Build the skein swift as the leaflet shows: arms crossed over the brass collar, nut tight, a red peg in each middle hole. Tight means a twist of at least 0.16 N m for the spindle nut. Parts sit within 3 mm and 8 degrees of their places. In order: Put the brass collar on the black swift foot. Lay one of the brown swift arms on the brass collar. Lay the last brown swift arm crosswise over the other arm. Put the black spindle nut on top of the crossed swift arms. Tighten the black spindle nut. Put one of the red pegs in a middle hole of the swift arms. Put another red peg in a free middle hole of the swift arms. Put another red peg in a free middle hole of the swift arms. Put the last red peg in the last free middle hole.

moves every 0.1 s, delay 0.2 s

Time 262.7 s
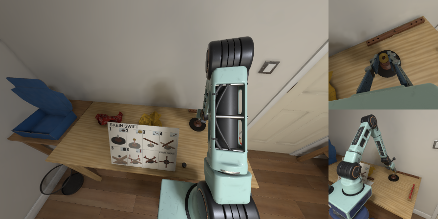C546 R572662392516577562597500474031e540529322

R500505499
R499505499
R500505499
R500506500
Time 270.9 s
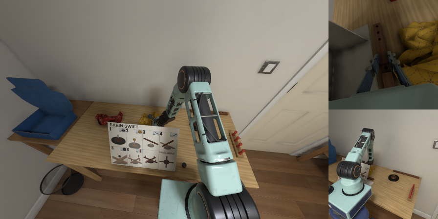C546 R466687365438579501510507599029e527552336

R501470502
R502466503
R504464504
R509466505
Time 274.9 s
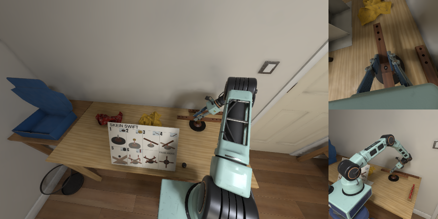C546 R566668394438579501507504600029e570561336

hold
hold
R500504500501500499500
R500509500
R500509500
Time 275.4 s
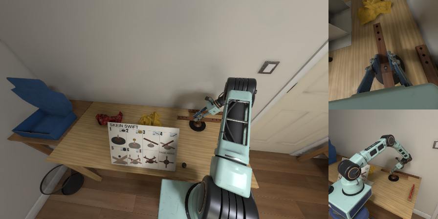C546 R566669394438579501507504600029e570562336

R500506500
hold
hold
R500501500500500500515
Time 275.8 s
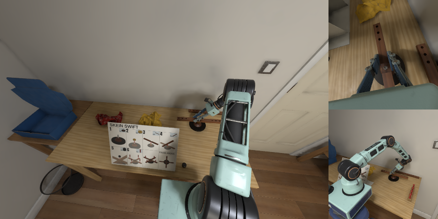C546 R566672394439579502507503600029e570563336

hold
hold
hold
hold
hold
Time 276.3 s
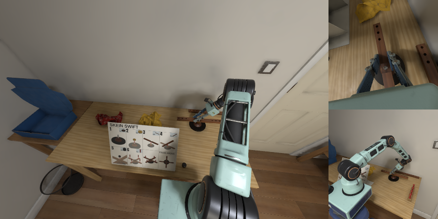C546 R566672394439579502507503600033e570563336

hold
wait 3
R500490500
R501481500500501500500
R503478503500508500500
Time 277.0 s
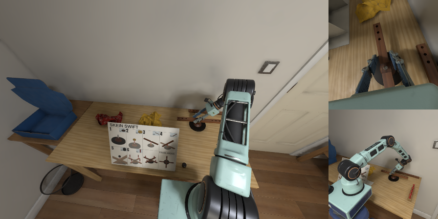C546 R566673394439579502507503600045e570563336

R505481505499516501500
R509485508498525501500e502475487
R511491509498530500500e501474486
R512494510498533500500
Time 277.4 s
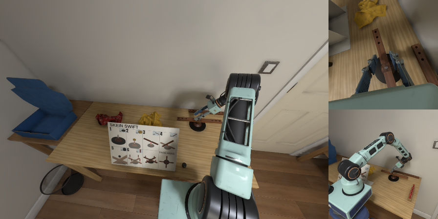C546 R567664395439579509519503598044e570555334

R512495510498534501500
R512495510498534501500
R512495510498533500500
R514496511499533500500
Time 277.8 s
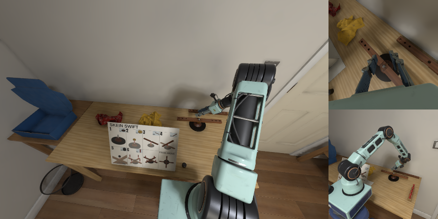C546 R572661400449579535563507577044e569544328

R515496511499534501500
R518498512499534502500
R520499514499534501500
R524501515499534501500
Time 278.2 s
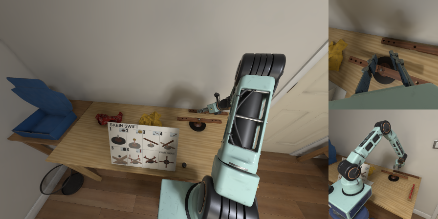C546 R578659404470579554593510537044e565536324

R528503517499534501500
R534508520500534501500
R537511522500534501500
R535511520500534501500
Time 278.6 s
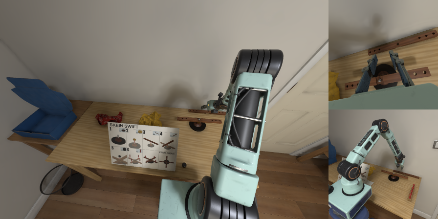C546 R588659411499579561598513486044e561535324

R529509517501533500500
R522507513502534500500
R516506512502535500500
R512505509501534500500
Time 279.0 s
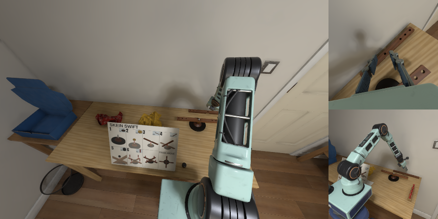C546 R602664419526580554578516440044e556543331

R510505507501534499500e478529516
R508505505502533499500
R506506504502531499500
R505507504502527499500
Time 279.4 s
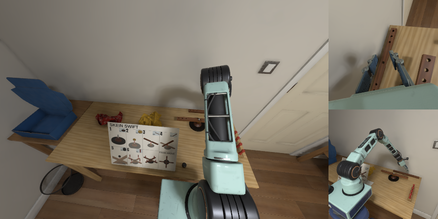C546 R608667422549580535537518409044e545554338

R504509504502522499500
R503510503501514500500
R502511502500507500500
R501507501
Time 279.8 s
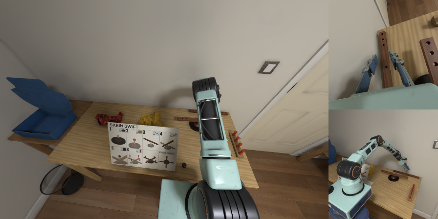C546 R610670424559579515497520402044e542569344

R500503501
hold
hold
R500506501
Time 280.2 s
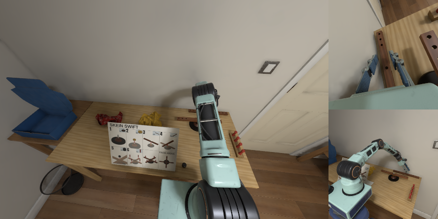C546 R610673424560579511491520403044e544575345

R500512503
R501519503500501500500
R501520504
R501518503
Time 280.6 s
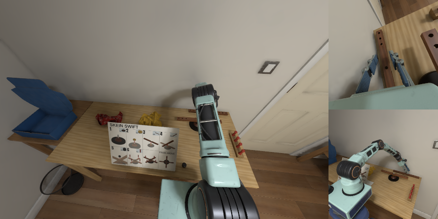C546 R610676425560579511491520402044e544577345

R501514503501500500500
R501510502
R500507502
R500503501500500500500
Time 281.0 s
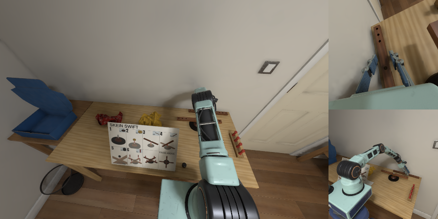C546 R611683426560579511490521403044e545586346

R500501500
hold
hold
R500500500500500500460
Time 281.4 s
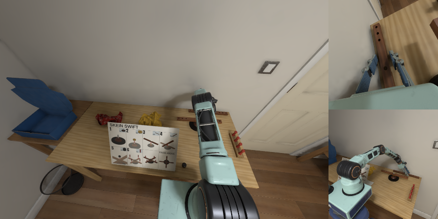C546 R611685427560579511490521403044e546588346

R500500500500500500460
R500500500500500500460
hold
hold
hold
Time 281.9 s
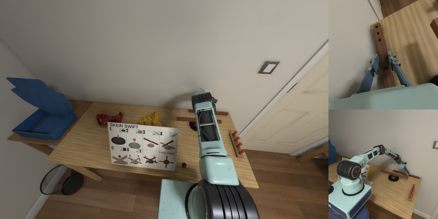C546 R611685427560579511490521403031e546588346

hold
hold
R499492498
R499482496
R497472494500497500500
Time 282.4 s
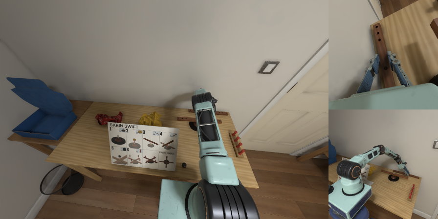C546 R611685426560579510490521403030e546588346

R495468490500493500500
R490464486500488500500
R485462482499483500500
R480460477499476500500
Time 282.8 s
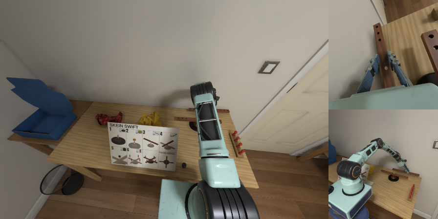C546 R609673423559579516498521402030e542573344

R475459472499471500500
R468462469499469501500
R463470471498469501500
R459483475498468500500
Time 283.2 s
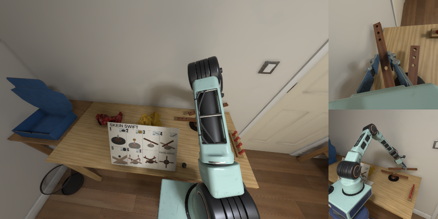C546 R600656412549578538536522409030e533545334

R457495479499468500500e489479479
R466504486499468501500e499491491
R477509493499468501500e516498500
R486512497499468501500e527503506
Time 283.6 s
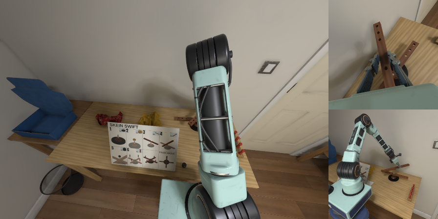C546 R582649402526579556574521436030e528528320

R490513499499469501500
R493515500499474501500
R495517500500480501500
R498516500500488500500
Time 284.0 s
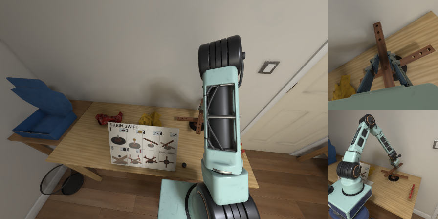C546 R576654401498579561595521476030e536529322

R499513500500495500500
R500508500
hold
hold
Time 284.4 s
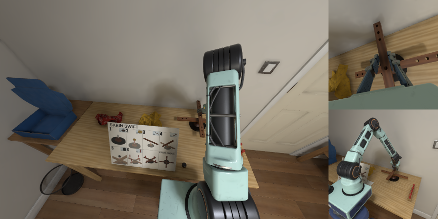C546 R574660401488579560597521491030e542534327

hold
R499507501497498498500
R499513501494496497500
R499513501
R500508500
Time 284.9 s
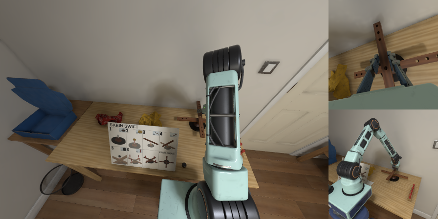C546 R574661401488580559598520492030e542536328

R500506499
R500506499e497506504
R500505500
R500504500
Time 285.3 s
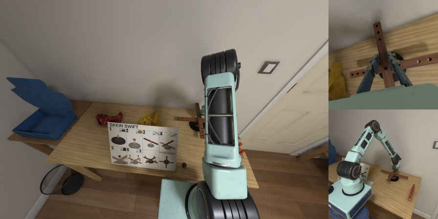C546 R574666401489582556598518494030e542538330

R500503500
R500504500
R500503500
R500503500
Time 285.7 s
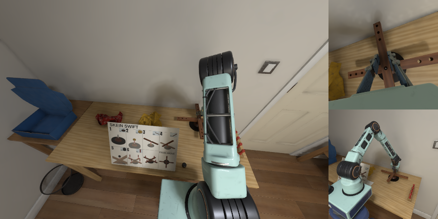C546 R574668401489582556598518493030e541540331

R500503500
R500504500
hold
hold
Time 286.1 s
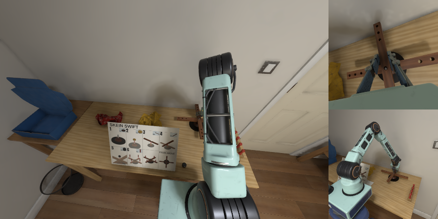C546 R574669401489582556598518493030e541541332

R500499500
hold
hold
R499502500501500499500
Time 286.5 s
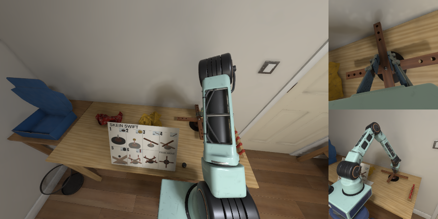C546 R574670401489582555598518494030e541542332

R499504499503500498500
R500503499502500498500
hold
R500501500
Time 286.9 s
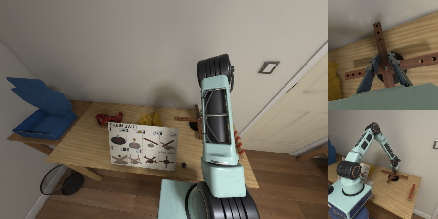C546 R574671401490581558598516494030e540542332

hold
hold
R500501500500500500514
hold
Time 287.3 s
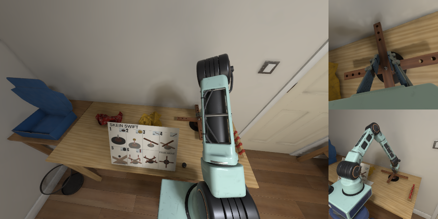C546 R574671401491581557599516494030e540542333

hold
hold
hold
hold
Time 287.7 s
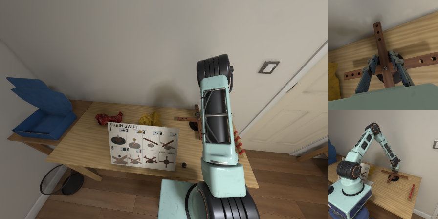C546 R574671401491581557599516494044e540543333

R500493500
R500486500500500500504
R499479496499498500500
R498477490498495499500
R497481478495489497500
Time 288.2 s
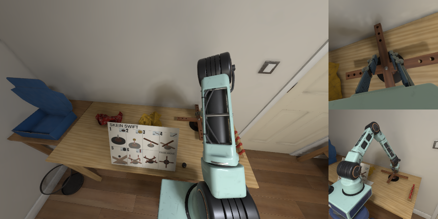C546 R574668401491581558599516494046e540540331

R495488469493484497500
R495492469493484497500
R496494473493487497500
R496496481495490498500
